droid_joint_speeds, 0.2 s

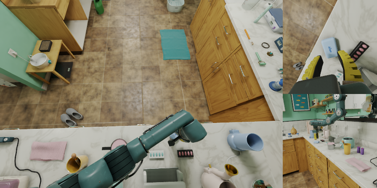R joints -7 -5 53 43 0 -92 -16, 422 -8 66, 0 0 -100, 40 -92 0, 47. Torso joints 624. Base. Camera 223 51 775, 15 33 -93, 91 -41 0

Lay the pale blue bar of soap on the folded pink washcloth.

[0.06, 0.26, -0.15, -0.18, 0.04, 0.09, 0.02, 0.15, 0.000, 0.000, 0.000, 0.00]
